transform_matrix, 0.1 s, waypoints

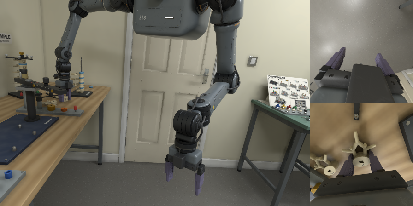R 135 -622 837, 1 0 -100, -97 -23 -1, 45. L 273 301 803, 0 11 -99, -5 -99 -11, 94. Base. Camera 754 468 1213, -80 -52 -29, -57 82 11
right matrix: 0.234 -0.972 0.006 0.135 -0.972 -0.234 0.004 -0.622 -0.002 -0.007 -1.000 0.837; gripper: 0.045
left matrix: 0.999 -0.051 0.003 0.273 -0.051 -0.993 0.106 0.301 -0.002 -0.106 -0.994 0.803; gripper: 0.094
base: 0.000 0.000 0.000

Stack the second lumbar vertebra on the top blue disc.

right matrix: 0.231 -0.973 0.005 0.136 -0.973 -0.231 0.002 -0.622 0.000 -0.006 -1.000 0.833; gripper: 0.058
left matrix: 0.999 -0.046 0.002 0.273 -0.046 -0.994 0.104 0.301 -0.003 -0.104 -0.995 0.803
